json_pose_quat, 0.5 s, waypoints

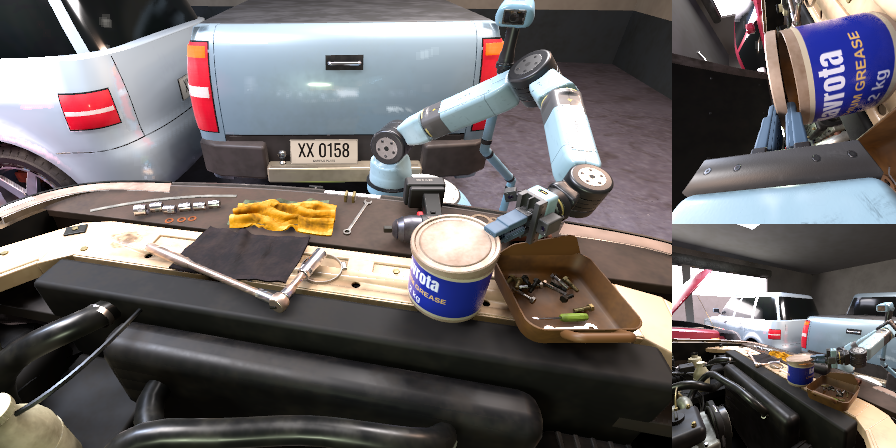R 511 676 146, 98 -13 -14, -14 2 -99, 12. Camera 1042 972 562, -44 -68 -59, -84 55 -1
{"arm": {"position": [0.511, 0.676, 0.146], "rotation": [0.433, -0.498, 0.568, -0.492], "gripper": 0.012}}

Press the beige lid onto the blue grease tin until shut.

{"arm": {"position": [0.511, 0.676, 0.140], "gripper": 0.022}}
